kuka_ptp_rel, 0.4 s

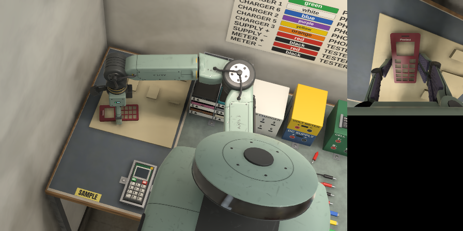R joints -5 107 -93 99 -74 84 -5, 516 424 23, 0 0 -100, 95 32 0, 67. Torso joints 576. Base. Camera -330 93 1525, 50 9 -86, 26 -97 5

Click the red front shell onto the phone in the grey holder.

PTP_REL {A1 -0.04, A2 0.05, A3 0.04, A4 -0.08, A5 0.07, A6 0.07, A7 -0.02}
GRIP(54.5)
